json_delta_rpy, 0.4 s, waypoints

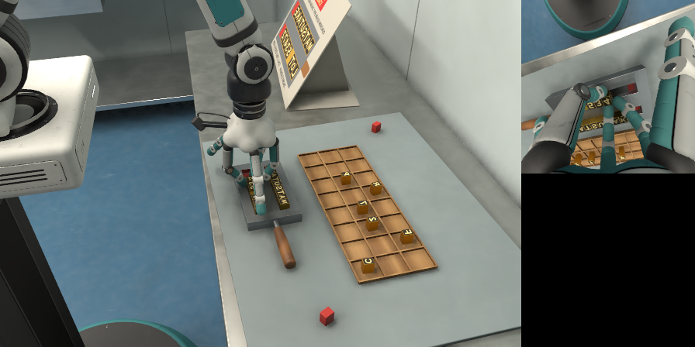R 437 52 46, -4 -1 -100, 94 32 -5, 16, tips 0 -16 147, 108 -35 133, 9 12 146, -9 14 147, -108 -35 133. Base. Camera 345 -717 656, 11 78 -61, 98 -17 -4

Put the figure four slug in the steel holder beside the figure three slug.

{"arm": {"position": {"x": -0.5, "y": -0.1, "z": 0.2}, "grip": 0.13, "thumb": {"thumb_x": 0.0, "thumb_y": -1.8, "thumb_z": 0.4}, "index": {"index_x": 0.4, "index_y": 0.1, "index_z": -0.8}, "middle": {"middle_x": 1.2, "middle_y": 2.3, "middle_z": 0.0}, "ring": {"ring_x": -0.9, "ring_y": 1.5, "ring_z": 0.2}, "little": {"little_x": 0.3, "little_y": 0.2, "little_z": 0.3}}, "base": {"forward": -0.1, "left": 0.1, "turn_left": 0.0}}
